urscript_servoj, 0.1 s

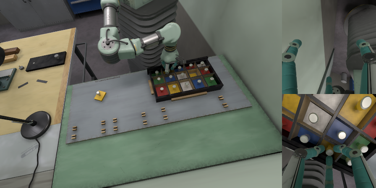R joints 69 42 -82 117 -143 111 -23, 426 -176 69, 2 1 -100, -47 -88 -1, 26, tips 0 -21 146, 18 11 147, -18 11 146. L joints 158 12 -131 131 -60 85 -41, 264 158 353, -12 39 -92, 4 -92 -39, 142, tips 0 82 147, 71 -41 147, -71 -41 147. Torso joints 384. Base. Camera 779 -590 679, -46 26 -85, 63 77 -11
servoj([1.2107, 0.7270, -1.4366, 2.0472, -2.5009, 1.9300, -0.4080]) # right
rq_move(209) # right
set_thumb([0.000, -0.021, 0.146]) # right
set_index([0.018, 0.011, 0.147]) # right
set_middle([-0.018, 0.011, 0.146]) # right
servoj([2.7654, 0.2133, -2.2810, 2.2902, -1.0426, 1.4880, -0.7075]) # left
rq_move(0) # left
set_thumb([0.000, 0.082, 0.147]) # left
set_index([0.071, -0.041, 0.147]) # left
set_middle([-0.071, -0.041, 0.147]) # left
set_torso([0.384])
set_base([0.000, 0.000, 0.0000])

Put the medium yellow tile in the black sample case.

servoj([1.2403, 0.7534, -1.4263, 2.0735, -2.4753, 1.9512, -0.4200]) # right
rq_move(208) # right
set_thumb([0.000, -0.021, 0.147]) # right
set_base([0.000, 0.000, 0.0001])
